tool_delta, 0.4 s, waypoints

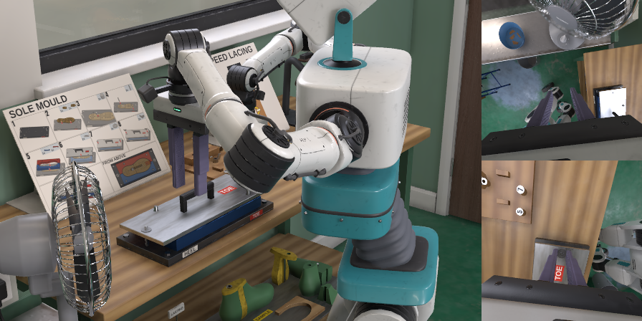R -5 810 1879, 0 100 -1, 77 0 -64, 21. L -102 599 1353, 0 100 0, -76 0 65, 45. Base. Camera 887, 0 38 93, 100 1 0

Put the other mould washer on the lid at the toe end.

R500500507500500500513 L500500500 B500500500
